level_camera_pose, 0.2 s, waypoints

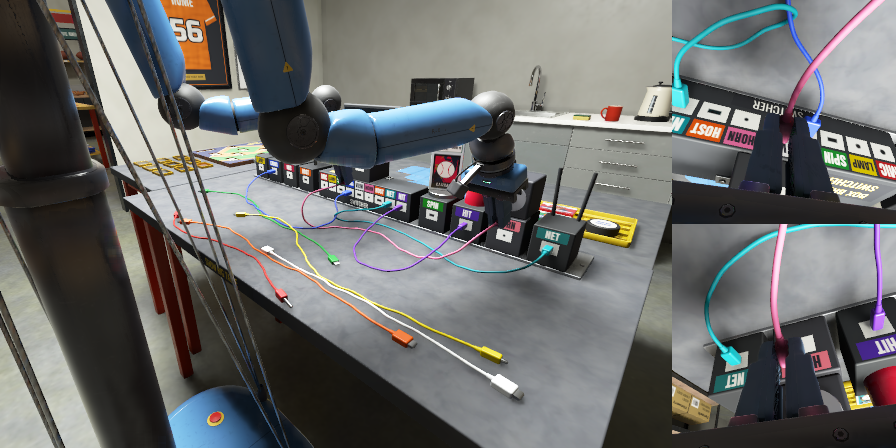R 323 261 645, 34 90 26, -61 0 79, 10. L 25 262 948, 22 93 29, -79 0 62, 10. Base. Camera 377, 0 39 92, 100 1 0
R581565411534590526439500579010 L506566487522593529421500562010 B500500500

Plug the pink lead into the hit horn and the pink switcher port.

R583572416531590529431500572000 L514573484524593526427500568000
